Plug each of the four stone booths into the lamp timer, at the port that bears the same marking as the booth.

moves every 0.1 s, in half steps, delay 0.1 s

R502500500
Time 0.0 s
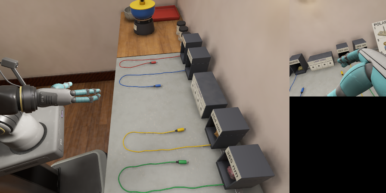C549 R456579331531553579592502462080t513490603i518589604m503590605e342552326

Rm500499500
Ri498500500m500484499
Ri496500500m500463488
Ri496500500m501453468
Ri497500500m502464463
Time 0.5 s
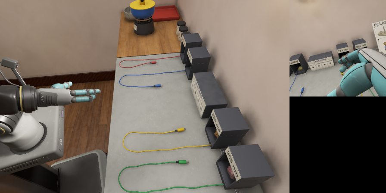C549 R456579332531553579592502462069t513490603i515589604m504553593e342552326

Rm501483472
hold
Rm500498494
Rm500500496
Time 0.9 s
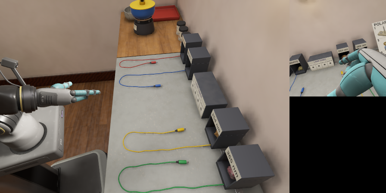C549 R456579332531553579592502462060t513489603i513589604m505536565e342552326

hold
Re506496518
Re510494529
hold
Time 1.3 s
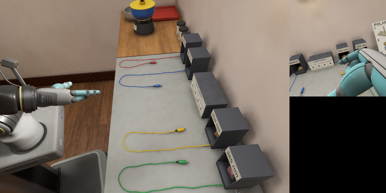C549 R456579331531553579592502462060t513489603i513589604m505537563e343551328

hold
hold
R502500498
hold
hold
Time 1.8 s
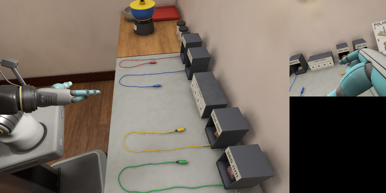C549 R456579331531553579592502462060t513489603i513589604m505537563e343551330

B502502498
B510508493
B520516485
B530524478
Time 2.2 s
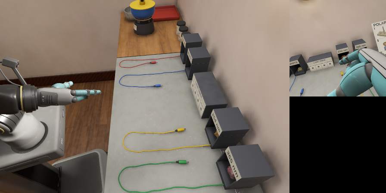C549 R461579334534553578591502459060t513489603i513589604m505537563e347551334

B538531472
B545535467
B549538464
B549538463
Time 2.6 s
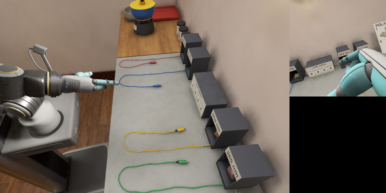C549 R476579345541553574587502450060t513489603i513589604m505537563e361551355

B547537464
B543534468
B537529473
B529522479
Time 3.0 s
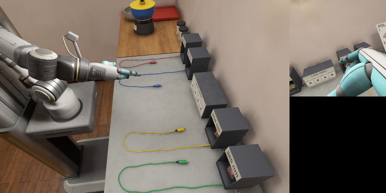C549 R490579353548553570582502442060t513489603i513589604m505537563e378551374

B519515486
B508507493
hold
hold
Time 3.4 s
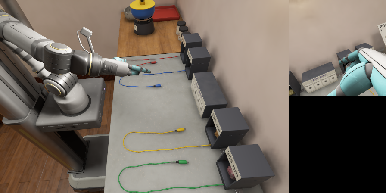C549 R493579354549553569581502441060t513489603i513589604m505537563e383551379

hold
hold
hold
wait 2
Re492504488
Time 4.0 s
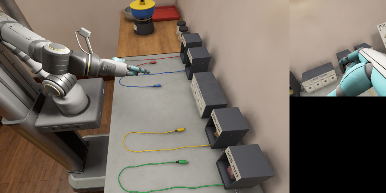C549 R492579353549553569581502441060t513489603i513589604m505537563e382551379

Re486506479
R507506497500502500500t500504501i500496501
R516522493498510502500t500508501i499491500e496500483
R527544488497518505500t500511496i500488494e509494488
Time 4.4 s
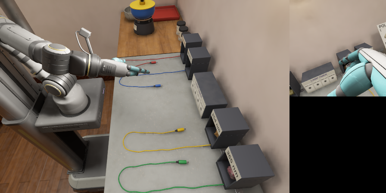C549 R494581353551554567579501439051t513495604i513582605m505537563e381551376

R541566480494526507500t500513490i500486487
R553586475494532509500t500512487i500489488
R562598471494536509500t500510489i500490492
R561598473494536509500t501511494i501490497
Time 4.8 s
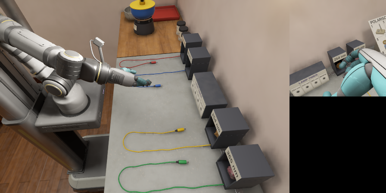C549 R502594349559558557568503426028t513510592i513566592m505537563e386549373

R548580478494530509500t501510497i501494499
R532558483494522507500t500506499i501493498m501500499
R523542489497516505500t499498500i500499500m501500500
R521534490497512503500t500500501i500499500
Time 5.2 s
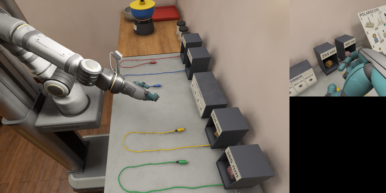C549 R508604346563561548558503419019t513516590i514560591m506537562e393547369

R521532490497512503500t500501500i500500501
R519526490496512501500t501503500e504510433
R521534490497512503500t501509497i502490497m500500499e502524396
R532556486497518505500t500502500i500500501m499500500e527528379
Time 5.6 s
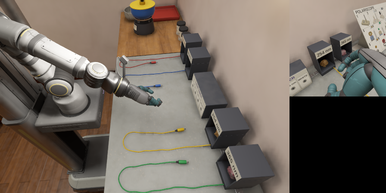C549 R511608344566562542552502415012t514521590i515555590m506537562e394548359

R545582483498524510500i499502501e568522394
R555598481496530509500t500497501e606510429
R560602480494532509500e625510452
R562602479492534507500i500501500e632530439
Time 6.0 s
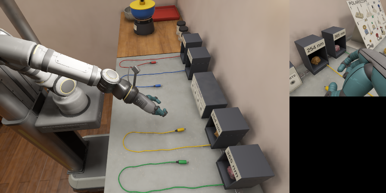C549 R519623340568566531538504408016t514519590i514559592m505537562e407551344

R562606479492536508500e639554428
R559614482492536510500
R554618489492532510500
R542608495494524509500
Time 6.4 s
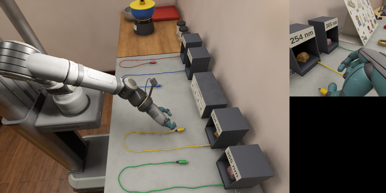C549 R528641336570570515521501402016t514519590i514560592m505537562e428560333

R533592501
R520566502
R512538503
hold
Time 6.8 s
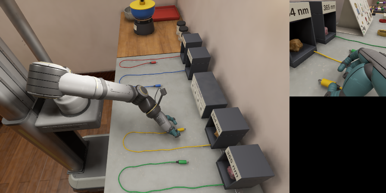C549 R531651336569572512516500401016t514519590i514560592m505537562e439569329

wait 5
R502498498
hold
hold
hold
R506508501
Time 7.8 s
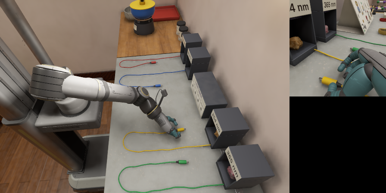C549 R532651336569571512516500401016t514519590i514560592m505537562e439570328

R514516503498500502500
R516522503
R514524503t500503500i500497500
R508522502t500505500i500495500
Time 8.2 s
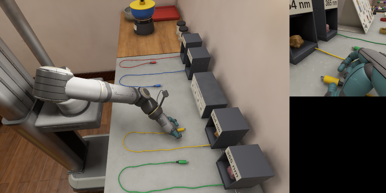C549 R533653337569572511516500401016t514519590i514560592m505537562e442573328

R504516501
R502510498i501495500
Ri501495500
Rt500497500i501495500
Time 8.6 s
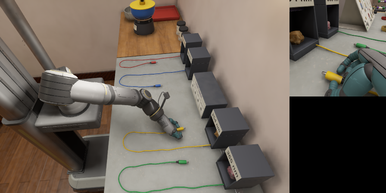C549 R534656337568572511516500401008t514524591i515554592m505537562e443574328

Ri501494500
Ri500494500
Ri500494500
Rt500499500i501494499
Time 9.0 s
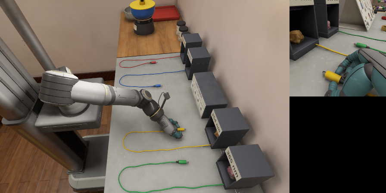C549 R534656337568572511516500401008t514521590i515548592m505537562e443575328

Rt500502500i500498499
Rt501510497i502492495m500500499
Rt502517493i503487490m501500497
Rt502517492i503486489
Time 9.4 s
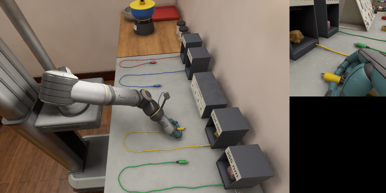C549 R534656337568572511516500401004t515524590i518545592m505537561e443574328

Rt502517492i502484488
Rt501515492i503484489m500500497
R502494502t501512494i503486491
R502482509m500500497
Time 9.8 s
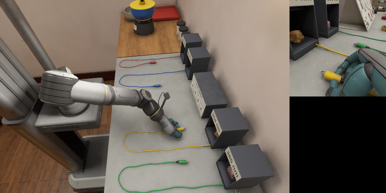C549 R534656337568572511516500401003t515526590i516545592m506537558e443574328

R504466521t501509496i503488493
R507450541t500507497i502489494m500500498
R508444565500504502500m500500498
R510452592499506504500m500500498
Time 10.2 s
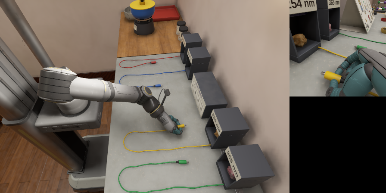C549 R535651340569572511516499401003t514525591i516546593m506537555e443571331

R510468613499508504500
R511482625499508504500t501507496i502489493m500501498
R510492631501508504500e566514562
R509496635501508504500
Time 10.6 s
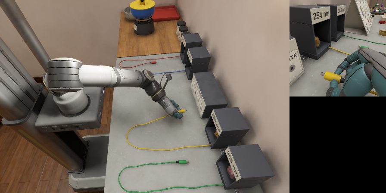C549 R537645360567574507511500401003t514525591i515546593m506538553e451571338

R509500635501508504500
R512502634499508506500
R518504625499508506500
R532508607499508504500
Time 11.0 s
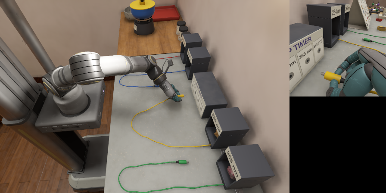C549 R539646381566575504507500400003t514525591i515546593m506538553e463576350

R541510583
R548512552t501508496i503488492
R543512526t501510495i503486491
R528508510500500500500
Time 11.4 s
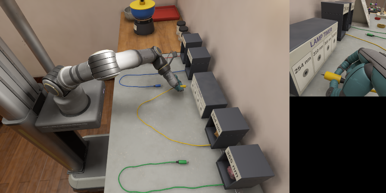C549 R546647392565576502504500400003t514525591i515546593m506538553e469582359

Rt501507496i503489493
hold
hold
hold
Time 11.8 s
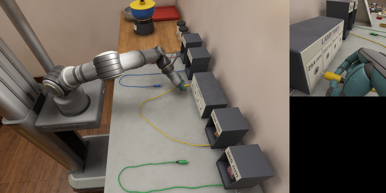C549 R548648393565576502504500400003t514525591i515546593m506538553e470584360

R505498495
R508498493
R511498494
R511500496
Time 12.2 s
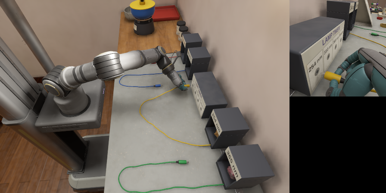C549 R549648392565576502504500400003t515525591i515546593m506538553e470584360

R513500499500502500500
R512500501
R512498501502506502500
R512496503502510502500
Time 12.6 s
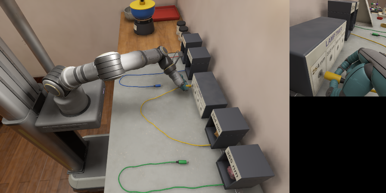C549 R550648392564577501502500400003t514525591i515546593m506538553e471585361

R514496503501512504500t501508496i503488492
R518498504501510504500t501510495i503486490
R520500502t502512494i504485489
R522498503500504502500t503514493i504483488
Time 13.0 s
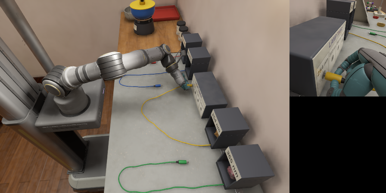C549 R552648393563578499498500400003t513526590i515546592m506538553e472587364

R524500503t503515492i504482486
R521500505500502500500t504517490i505480484
Ri505481485
Rt505517490
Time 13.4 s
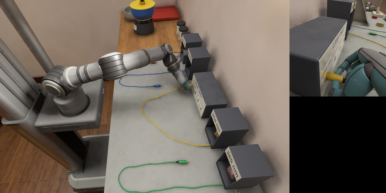C549 R553648393562578498496500400003t511527590i515546593m506538553e473589366

R518498502
hold
R516500501
hold
R514500501
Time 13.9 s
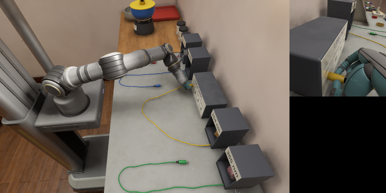C549 R554648393563578498496500400002t510528589i515547593m506538553e473589366

R506500499500496500500
R500500498500494500500
R495500497500494500500
R491500496
hold
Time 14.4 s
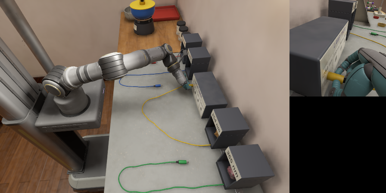C549 R553648393563578499499500400002t512527590i515546593m506538553e472587364

Rt504515491i505482486
Rt503512493i504484489
Rt503514491i504483487
Rt503516490i505481486
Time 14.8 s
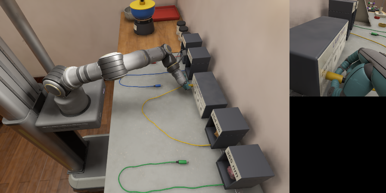C549 R553648393563578500499500400003t513527590i515546593m506538553e472587364

Rt503517489i505480485
Rt502514492i504485489
Rt500505498i501494497
R498498498t500499500i500501500
Rt500498500i500501500
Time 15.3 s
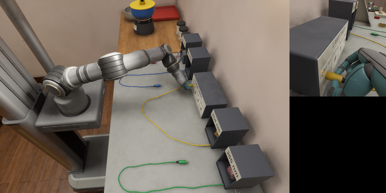C549 R553648393563578500499500400004t513526591i515547593m506538553e472587364

Rt500498499i500502499
Rt500498499i500502499
Rt500495500i499507499m500500501
Rt501492501i499509499m500499505
Rt501496500
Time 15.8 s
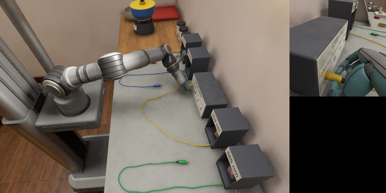C549 R553648393563578500499500400013t513520591i515554592m506538554e472587364

R498496500t501500500i500503500m500500505
R490486500t501504500m500500505
R478472499t500501500i499502500
R457458499m500499503
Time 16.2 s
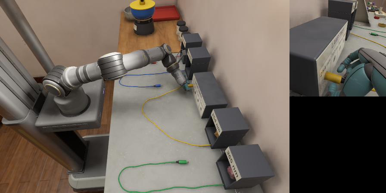C549 R551646393563578500499500400014t514520591i514558592m506537560e471586363

R438452505500498498500i500502500
R413458512501496496500t500499500
R395470520499496496500
R381484527499496496500
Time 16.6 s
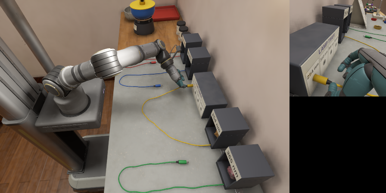C549 R539639394564577501501501400016t514519591i514559592m506536562e467578359

R377494530499496496500
R376504532499496496500
R378512533499498496500
R397534529501498496500
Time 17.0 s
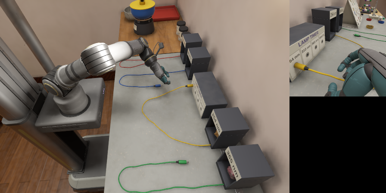C549 R520639400566575502503500400016t514519591i514559592m506536562e464573358

R421554524501498496500
R454566514
R480564508
R495544503
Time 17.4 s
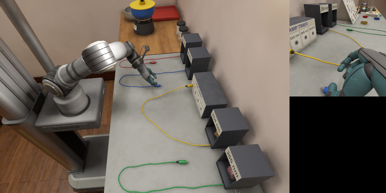C549 R511647403568573503504500400016t514519591i514559592m506536562e466576361

hold
R500510500
hold
hold
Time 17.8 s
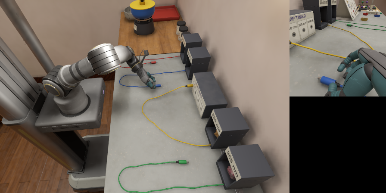C549 R510651403568573503504500400016t514519591i514559592m506536562e467578362

hold
R509506498
R516514500
R520520500
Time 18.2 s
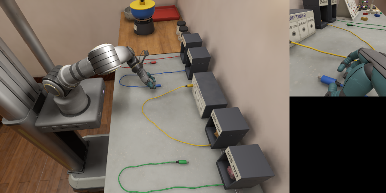C549 R511652403568574503504500400016t514519591i514559592m506536562e468579362

R516522500t500503500i500497500
R511520498t501505500i501495500
R504514499i501495500
R502508498i500495500
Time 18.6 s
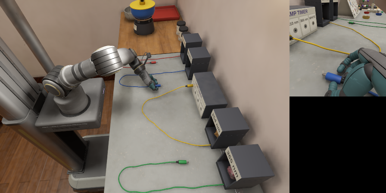C549 R513655403568574503504500400010t514523591i515555592m506536562e469581363

Rt500502500i500495500
Ri500495500
Rt500497500i501495500
Ri501495500
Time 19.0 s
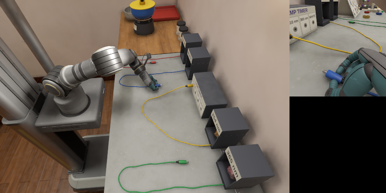C549 R513656403568574503504500400006t515523591i515549592m506536561e469581363

Rt500497500i501495500
Ri501495500
Rt500504499i500497498
Rt501512496i502491494m500500499
